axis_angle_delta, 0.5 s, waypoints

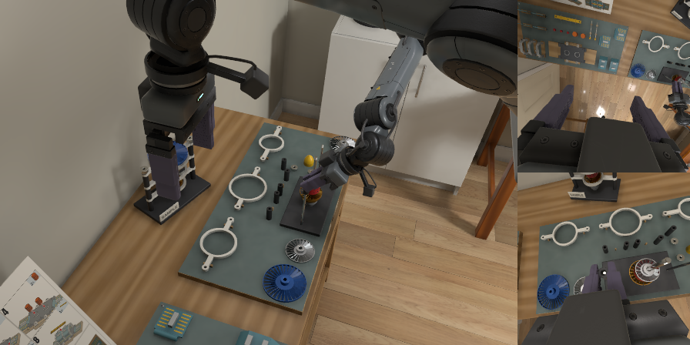R 457 -95 193, 67 0 -74, -1 -100 0, 15. L 541 374 625, 0 0 -100, 0 -100 0, 94. Base. Camera 311 790 1042, 22 -70 -68, -95 -33 3

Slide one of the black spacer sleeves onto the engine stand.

right position: 0.0 0.1 -9.5; rotation: 0.63 0.57 0.53 0.3; gripper: 0.0
left position: 0.0 0.0 0.0
base: 0.0 0.0 0.0
